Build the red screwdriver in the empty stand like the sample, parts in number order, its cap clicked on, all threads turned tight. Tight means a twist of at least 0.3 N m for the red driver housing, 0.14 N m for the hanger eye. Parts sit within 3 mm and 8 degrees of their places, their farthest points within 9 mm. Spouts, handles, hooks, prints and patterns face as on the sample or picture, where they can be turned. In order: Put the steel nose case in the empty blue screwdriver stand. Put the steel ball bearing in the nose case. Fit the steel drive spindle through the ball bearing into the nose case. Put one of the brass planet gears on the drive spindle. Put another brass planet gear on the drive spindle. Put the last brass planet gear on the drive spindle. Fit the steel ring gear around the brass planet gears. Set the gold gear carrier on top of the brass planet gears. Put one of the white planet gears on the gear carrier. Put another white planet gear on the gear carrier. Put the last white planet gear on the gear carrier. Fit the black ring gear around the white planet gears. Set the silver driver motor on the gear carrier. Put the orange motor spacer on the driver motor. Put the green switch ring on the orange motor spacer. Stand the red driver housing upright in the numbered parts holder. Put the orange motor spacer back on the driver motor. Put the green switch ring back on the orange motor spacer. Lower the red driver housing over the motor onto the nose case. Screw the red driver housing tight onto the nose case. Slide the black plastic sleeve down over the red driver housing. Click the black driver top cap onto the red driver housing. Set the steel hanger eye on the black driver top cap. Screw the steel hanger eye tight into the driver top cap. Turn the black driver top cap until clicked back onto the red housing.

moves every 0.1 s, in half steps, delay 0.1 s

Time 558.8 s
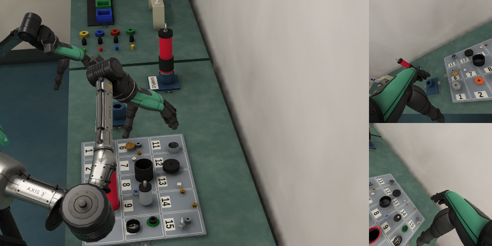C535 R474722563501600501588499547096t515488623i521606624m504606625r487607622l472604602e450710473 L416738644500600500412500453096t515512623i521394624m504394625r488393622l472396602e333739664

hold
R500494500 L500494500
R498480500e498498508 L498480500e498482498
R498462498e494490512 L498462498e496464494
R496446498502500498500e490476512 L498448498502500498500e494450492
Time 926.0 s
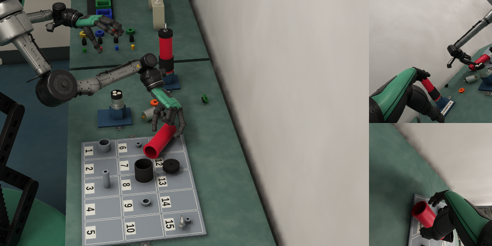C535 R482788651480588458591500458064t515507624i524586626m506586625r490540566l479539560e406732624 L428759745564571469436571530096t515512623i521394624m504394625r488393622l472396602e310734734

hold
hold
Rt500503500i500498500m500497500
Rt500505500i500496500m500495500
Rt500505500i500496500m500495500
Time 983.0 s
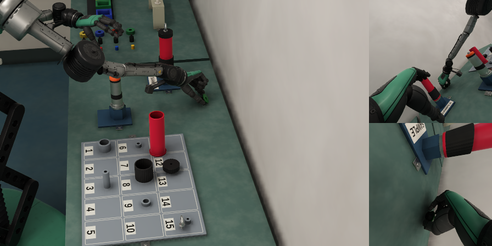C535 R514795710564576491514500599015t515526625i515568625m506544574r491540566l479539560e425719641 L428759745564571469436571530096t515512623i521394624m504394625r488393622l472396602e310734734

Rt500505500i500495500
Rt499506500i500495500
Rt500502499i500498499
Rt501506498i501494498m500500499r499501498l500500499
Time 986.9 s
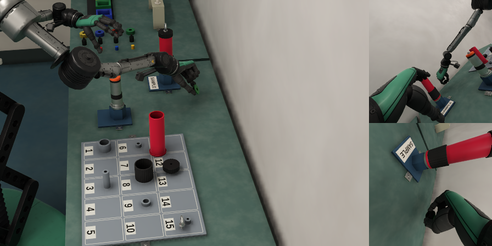C535 R505784708557582491518499598007t515531624i515562625m506544565r490542557l478541552e424717627 L428759745564571469436571530096t515512623i521394624m504394625r488393622l472396602e310734734

R475458487509514528500
R475460487507514528500
R477458487507516530500
R475460487507516530500
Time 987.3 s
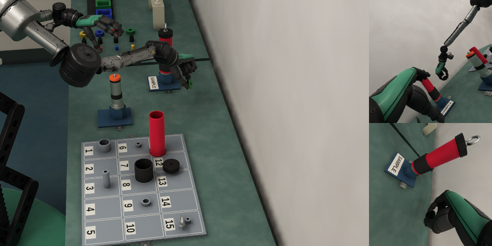C535 R499776706539592492528497596007t515531624i515562625m506544565r490542557l478541552e425711622 L428759745564571469436571530096t515512623i521394624m504394625r488393622l472396602e310734734

R475462487509514528500
R473464485513514526500
R473466485515514525500
R473468485517514525500
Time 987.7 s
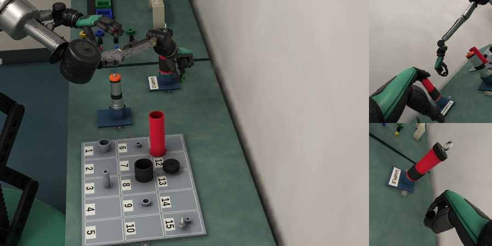C535 R494768703520598495538497592007t515531624i515562625m506544565r490542557l478541552e426706616 L428759745564571469436571530096t515512623i521394624m504394625r488393622l472396602e310734734

R473472485519512525500
R471474485521512523500
R471476485519512523500
R471474485519512525500
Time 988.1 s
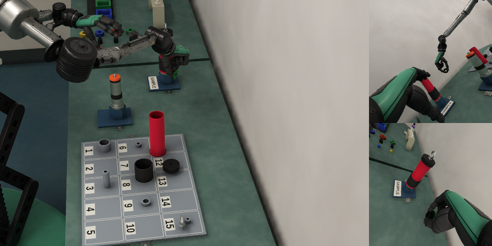C535 R487762700503600508548492588007t515531624i515562625m506544565r490542557l478541552e425701610 L428759745564571469436571530096t515512623i521394624m504394625r488393622l472396602e310734734

R473474487519512525500
R473476485519512525500
R473476485519512525500
R473476485517512525500
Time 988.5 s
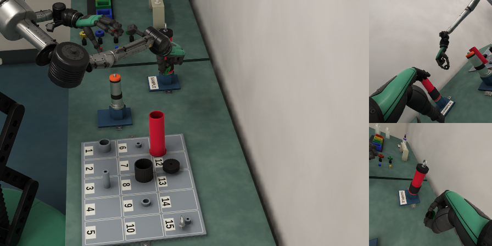C535 R481757698487597522557489582007t515531624i515562625m506544565r490542557l478541552e420703604 L428759745564571469436571530096t515512623i521394624m504394625r488393622l472396602e310734734

R473476485517510525500
R471476485517510525500
R471478485515510527500
R471478485515510527500
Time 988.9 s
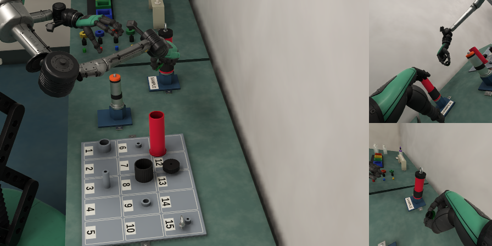C535 R475752695473590535565490576007t515531624i515562625m506544565r490542557l478541552e414707600 L428759745564571469436571530096t515512623i521394624m504394625r488393622l472396602e310734734

R473478485515510527500
R471480485515510527500
R469482487517510525500
R469486487517510523500
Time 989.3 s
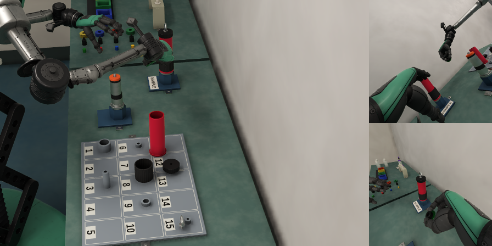C535 R469747692459579547572495570007t515531624i515562625m506544565r490542557l478541552e408711598 L428759745564571469436571530096t515512623i521394624m504394625r488393622l472396602e310734734

R469490485519510521500
R469494487519510519500
R469498487519510515500
R470500489521510513500
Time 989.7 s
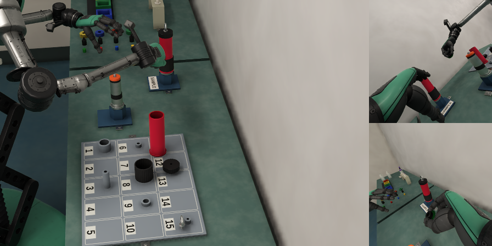C535 R462745690453565560577498564007t515531624i515562625m506544565r490542557l478541552e399716596 L428759745564571469436571530096t515512623i521394624m504394625r488393622l472396602e310734734

R470502489521510513500
R470504489521508513500e452520498
R469502487521508515500
R469502487521508515500
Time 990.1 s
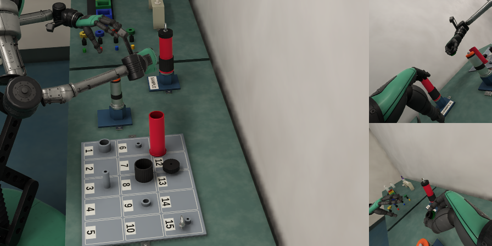C535 R456745688452551571582497558007t515531624i515562625m506544565r490542557l478541552e389721595 L428759745564571469436571530096t515512623i521394624m504394625r488393622l472396602e310734734

R470502489519508515500
R470504489519508515500
R470504489521508515500
R470504489521508515500
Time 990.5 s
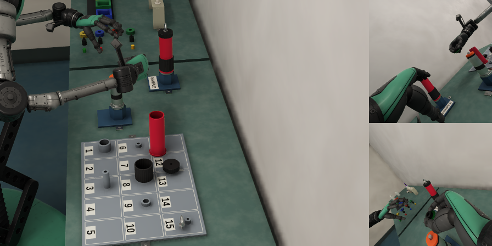C535 R450745686452535580585498552007t515531624i515562625m506544565r490542557l478541552e378725596 L428759745564571469436571530096t515512623i521394624m504394625r488393622l472396602e310734734

R470504491521506515500
R470510491519506513500
R474516491517504513500
R484524493510502510500
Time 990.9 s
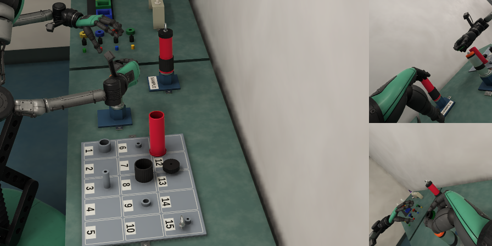C535 R444745684453518586588500548007t515531624i515562625m506544565r490542557l478541552e368729599 L428759745564571469436571530096t515512623i521394624m504394625r488393622l472396602e310734734

R494526498
R498520500
hold
hold
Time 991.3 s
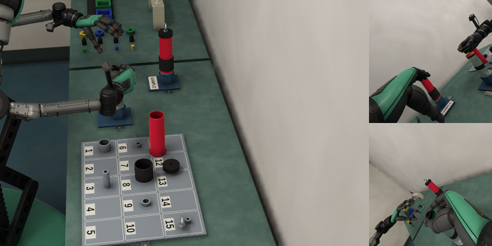C535 R442750683453512588588501547007t515531624i515562625m506544565r490542557l478541552e365731601 L428759745564571469436571530096t515512623i521394624m504394625r488393622l472396602e310734734

hold
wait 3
R500506498
R502512498
R502514498
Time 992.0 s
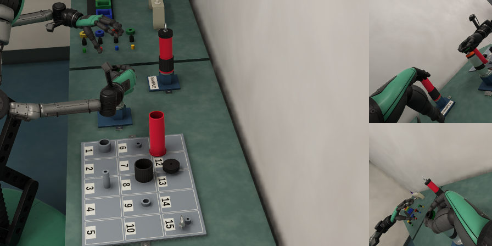C535 R441750683453513588588501547007t515531624i515562625m506544565r490542557l478541552e365731601 L428759745564571469436571530096t515512623i521394624m504394625r488393622l472396602e310734734

R500512500
R498510500
R500508500
R500504500
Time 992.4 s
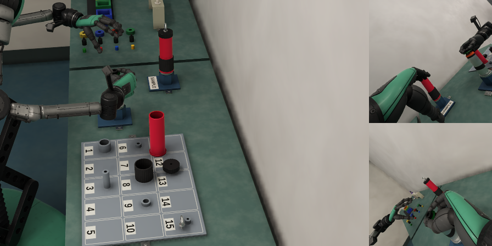C535 R442753683453512588588501547007t515531624i515562625m506544565r490542557l478541552e365731602 L428759745564571469436571530096t515512623i521394624m504394625r488393622l472396602e310734734

R500502500
hold
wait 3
Rt502507498
hold
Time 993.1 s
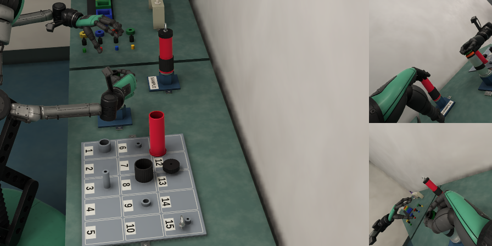C535 R442754683453512588588501547007t515531624i515562625m506544565r490542557l478541552e365732603 L428759745564571469436571530096t515512623i521394624m504394625r488393622l472396602e310734734

hold
R500502500
R500504500
R500506500
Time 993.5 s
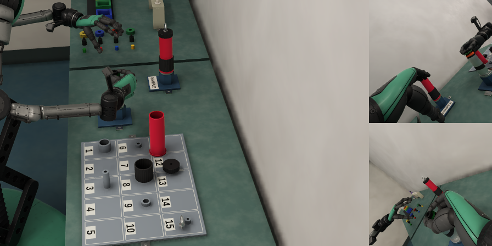C535 R442754683453512588588501547007t517531624i515562625m506544565r490542557l478541552e365732603 L428759745564571469436571530096t515512623i521394624m504394625r488393622l472396602e310734734

R500506500
hold
Rt500507498
hold
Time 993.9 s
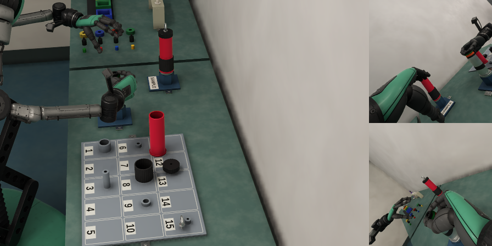C535 R442755683453512588588501547007t517531624i515562625m506544565r490542557l478541552e366732603 L428759745564571469436571530096t515512623i521394624m504394625r488393622l472396602e310734734

hold
hold
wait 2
Rt500504499i501496499
Rt501500500i500499500
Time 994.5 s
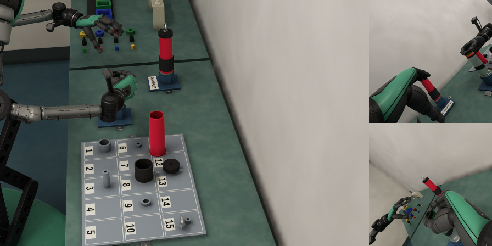C535 R442755683453512588588501547007t516531624i515562625m506544565r490542557l478541552e366732603 L428759745564571469436571530096t515512623i521394624m504394625r488393622l472396602e310734734

Rt500499500i500501500
Rt500498500i500502500
Rt500498500i500502500
Rt500497500i500503500
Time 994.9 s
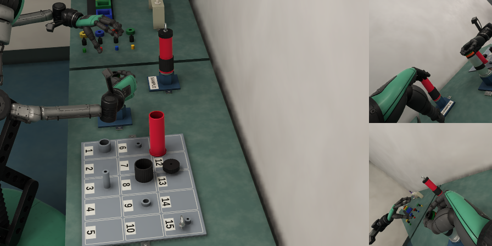C535 R442755683453512588588501547010t516529624i516564625m506544565r490542557l478541552e366732603 L428759745564571469436571530096t515512623i521394624m504394625r488393622l472396602e310734734

Rt499492500i499508500m500499503r500500502l500499502
Rt499489500i499511500m500498504r500500504l501498503
Rt499491500i500509500m500500507r500499504l501499505
Rm500501506r500500504
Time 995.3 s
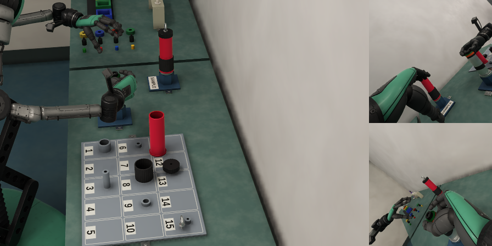C535 R442755683453512588588501547021t515522624i515572625m506543568r490542559l478540554e366732603 L428759745564571469436571530096t515512623i521394624m504394625r488393622l472396602e310734734

Rm500501504r500500502l500500503
Rt500499500i500501500m500500502r500500502
Rl500500502
R500498500r500500502
R500496500r500499501
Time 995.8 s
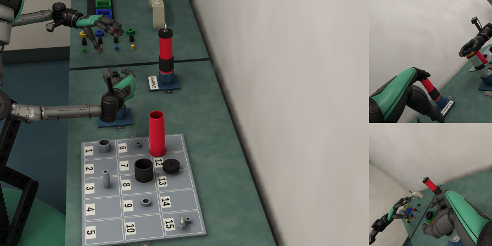C535 R442755683453512588588501547029t515517624i515577625m506543574r490542564l478539559e366732603 L428759745564571469436571530096t515512623i521394624m504394625r488393622l472396602e310734734

Rr500499501
hold
Rr500499501
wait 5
R505496486
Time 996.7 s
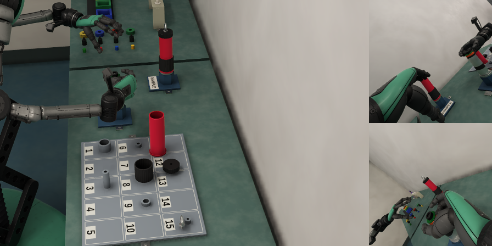C535 R442755683453512588588501547029t515517624i515577625m506543574r490540566l478539560e366732603 L428759745564571469436571530096t515512623i521394624m504394625r488393622l472396602e310734734

R515490471
R521486463
R521486463
R519486463496500498500e511486482
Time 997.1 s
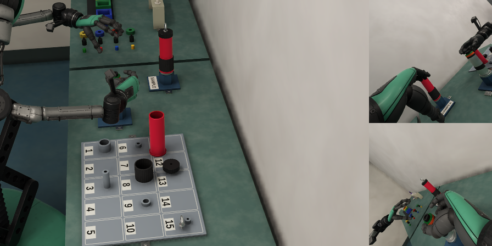C535 R445753678453512588588501547029t515517624i515577625m506543574r490540566l478539560e367731602 L428759745564571469436571530096t515512623i521394624m504394625r488393622l472396602e310734734

R517484467492502496500e511482476
R517480469484502493500
R519478471478504489500
R519478471473504487500
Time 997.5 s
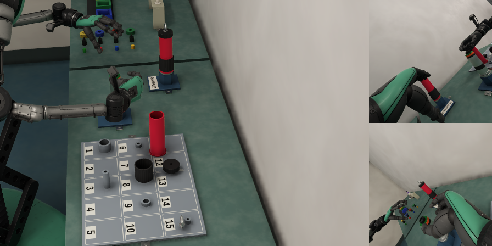C535 R449750671455521587589502546029t515517624i515577625m506543574r490540566l478539560e369728597 L428759745564571469436571530096t515512623i521394624m504394625r488393622l472396602e310734734

R519478471471504485500
R517478471471504485500
R517478471473504485500
R517478471473506487500
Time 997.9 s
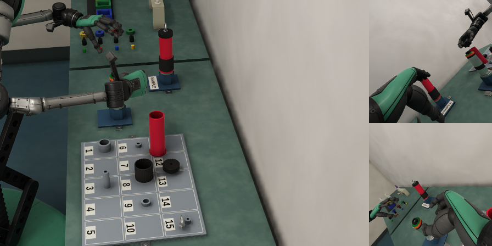C535 R453746664461543582590501543029t515517624i515577625m506543574r490540566l478539560e370720590 L428759745564571469436571530096t515512623i521394624m504394625r488393622l472396602e310734734

R517478473473506487500e501472480
R517482473471504485500e500484490
R519484473471504485500e500496498
R519488473471504487500e502500500
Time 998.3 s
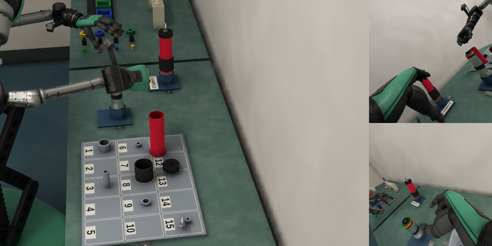C535 R457743658469562572592500539029t515517624i515577625m506543574r490540566l478539560e370715586 L428759745564571469436571530096t515512623i521394624m504394625r488393622l472396602e310734734

R519490475472504489500e506502502
R519494475470502489500e508504504
R517494475470502489500e510504504
R517496475470502489500e510506504
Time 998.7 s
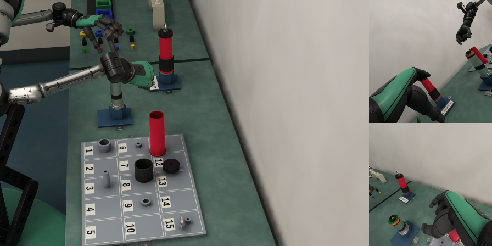C535 R461742652476577559593501537029t515517624i515577625m506543574r490540566l478539560e371715587 L428759745564571469436571530096t515512623i521394624m504394625r488393622l472396602e310734734

R517496475470502489500e512498500
R519496475470504489500e512498500
R517498475470504489500e512500502
R517498477470502489500e514498499
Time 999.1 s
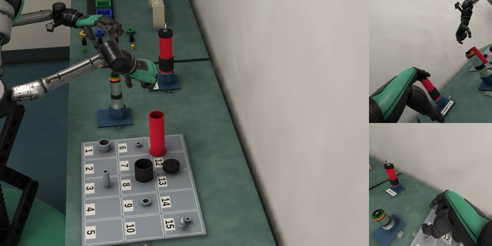C535 R465742646484590541594502534029t515517624i515577625m506543574r490540566l478539560e373715587 L428759745564571469436571530096t515512623i521394624m504394625r488393622l472396602e310734734

R517496477470502489500e514490495
R519498477469502487500e512496500
R517498477469502487500e510506506
R517498477469504487500e512502502
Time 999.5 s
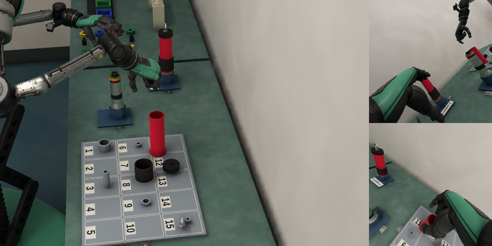C535 R469742641492597521595501532029t515517624i515577625m506543574r490540566l478539560e376715587 L428759745564571469436571530096t515512623i521394624m504394625r488393622l472396602e310733734

R517498477472504489500
R513500481476502491500
R509500486482502493500
hold
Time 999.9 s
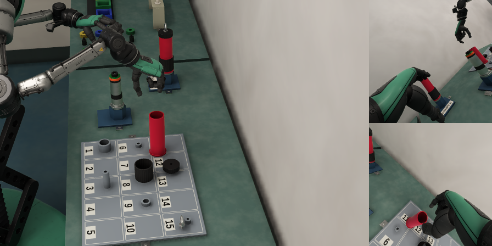C535 R472741636499600503595500530029t515517624i515577625m506543574r490540566l478539560e378714586 L428759745564571469436571530096t515512623i521394624m504394625r488393622l472396602e310734734

R502500498
hold
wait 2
Rt500497501i500504501m500500505
Rt500488502i503514502m499505523
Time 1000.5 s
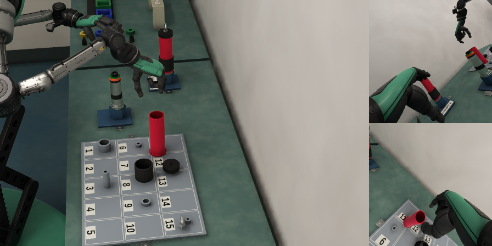C535 R473742635500600500596500529029t515517624i515577625m506543574r490540566l478539560e379713586 L428759745564571469436571530096t515512623i521394624m504394625r488393622l472396602e310734734

Rt500479500i505519500m498529543
Rt500477498i506522498m498552542
Rt500484497i506515497m501553524
Rt500492498m503534506
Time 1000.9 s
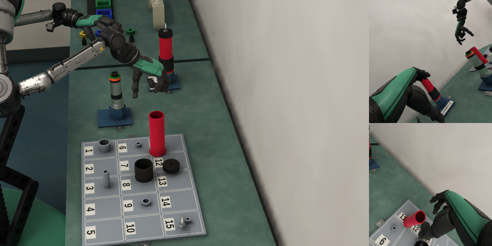C535 R473742635500600500596500529074t515496625i520598626m504571619r490540566l478539560e379713586 L428759745564571469436571530096t515512623i521394624m504394625r488393622l472396602e310734734

Rm502515500
hold
hold
R500500506500498500500 L498500504 B499499499
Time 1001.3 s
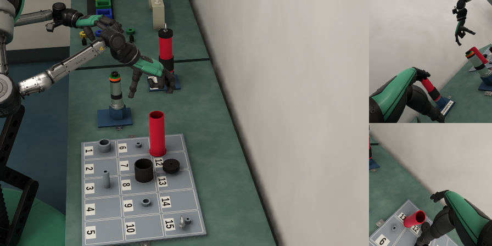C535 R473742635500600500596500529096t515488623i524606624m506606625r490540566l478539560e379713586 L428759745564571469436571530096t515512623i521394624m504394625r488393622l472396602e310734734

R501500516 L494500512500498500500 B498498496
R501500526500496500500 L491500522500496500500 B497497493
R503500536500496500500 L487500529500496500500 B495496489
R504498546500494500500 L483500537500494500500 B493494486
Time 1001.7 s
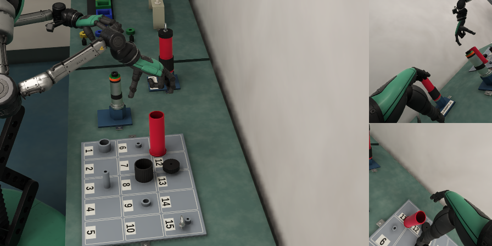C535 R473742636500600500595500530096t515488623i524606624m506606625r490540566l478539560e379713585 L428759746564571469436571530096t515512623i521394624m504394625r488393622l472396602e310734734

R504498556500494500500 L480500545500494500500 B492493484
R504500562500492500500 L476500549500492500500 B491492482
R505500570500492500500 L474500555500492500500 B490491480
R505500576500492500500 L470500561500492500500 B489490478
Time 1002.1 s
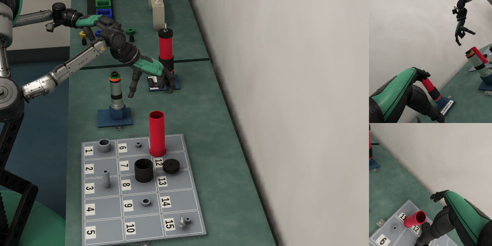C535 R473742636500600500595500530096t515488623i524606624m506606625r490540566l478539560e383713580 L428759746564571469436571530096t515512623i521394624m504394625r488393622l472396602e310734733

R505500578502490500500 L470498563500492500500 B489490477
R505500580502490500500e554486512 L470500565500490500500 B488490476
R505498582500490500500 L470500565500490500500 B488489476
R505498582500490500500 L468502565500490500500 B488489476
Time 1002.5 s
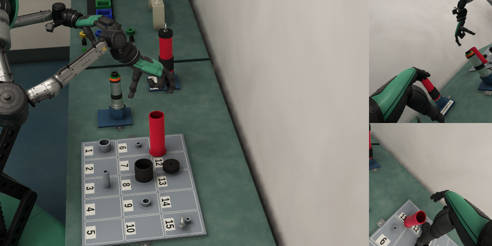C535 R473742636500600500595500530096t515488623i524606624m506606625r490540566l478539560e388712572 L428759746564571469436571530096t515512623i521394624m504394625r488393622l472396602e311735731

R505500578500492500500 L470500563500490500500 B489490477
R505500574502492498500 L474502559500492502500 B490491478
R503498570502492498500 L476502557500492500500 B490491479
R502500562500492500500 L478502551500492500500 B491492481
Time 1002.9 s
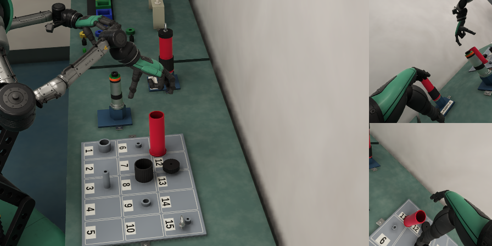C535 R473742636500600500595500530096t515488623i524606624m506606625r490540566l478539560e395708564 L428759745564571469436571530096t515512623i521394624m504394625r488393622l472396602e312735729

R504500552500494500500 L480500543500494500500 B492493484
R504500544500494500500 L483498535500496500500 B494494487
R503498536 L487500529500496500500 B495495490
R503498524 L493500520 B497497493
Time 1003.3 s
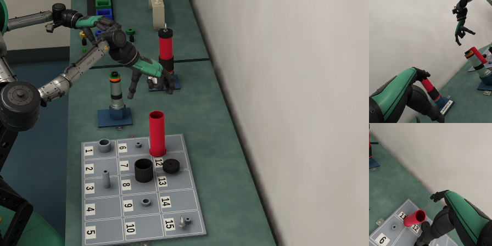C535 R473742635500600500595500530096t515488623i524606624m506606625r490540566l478539560e399703559 L428759745564571469436571530096t515512623i521394624m504394625r488393622l472396602e313734727

R501500514502498500500 L494500512500498500500 B498499496
hold
hold
L500500500
